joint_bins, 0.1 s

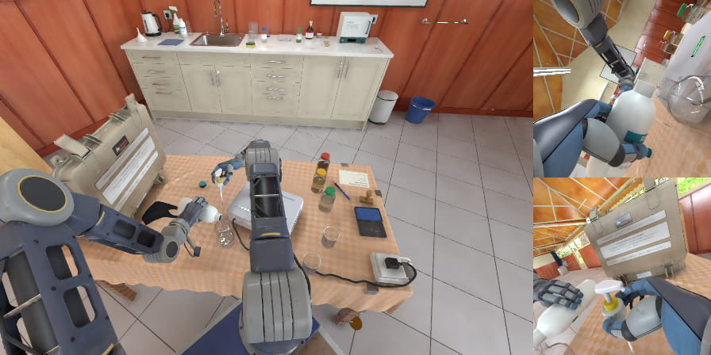R joints 35 81 2 45 56 104 -56, 711 -286 183, -56 77 -32, 81 59 0, 30, tips 13 18 104, 20 61 105, 5 61 105, -9 36 47. L joints 0 55 26 128 -30 -62 -34, 636 -159 168, 49 -38 -78, -30 77 -57, 50, tips 18 -10 104, 16 -73 106, 3 -72 105, -11 -73 102. Torso joints 597. Camera 125 -52 829, 54 -44 -72, -63 -77 0

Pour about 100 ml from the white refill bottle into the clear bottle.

128 128 128 128 128 128 128 48 128 128 128 128 128 128 128 128 128 128 128 128 127 128 127 128 129 127 126 112 128 128 128 128 128 128 128 128 128 128 128 128 128
